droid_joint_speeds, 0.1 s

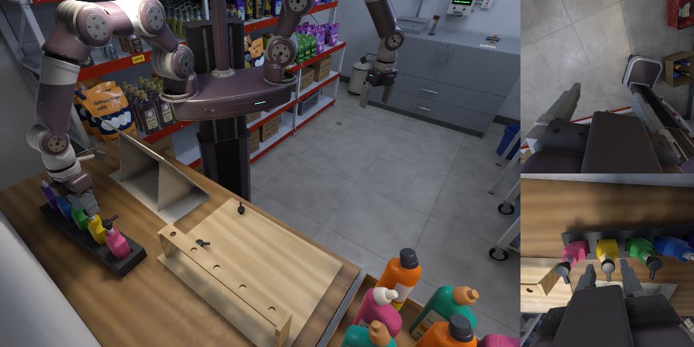R joints 52 29 46 72 1 33 -5, 319 -518 182, 1 0 -100, -73 -68 -1, 46. L joints 60 16 25 104 0 35 -60, 239 498 295, 0 0 -100, 0 -100 0, 94. Torso joints 905. Base. Camera 1009 -269 762, -72 29 -64, 36 93 1

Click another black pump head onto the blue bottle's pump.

[-0.36, -0.41, 0.14, 0.39, -0.08, -0.13, 0.79, 0.51, 0.00, 0.00, 0.00, 0.00, 0.00, 0.00, 0.01, 0.00, 0.000, 0.000, 0.000, 0.00]
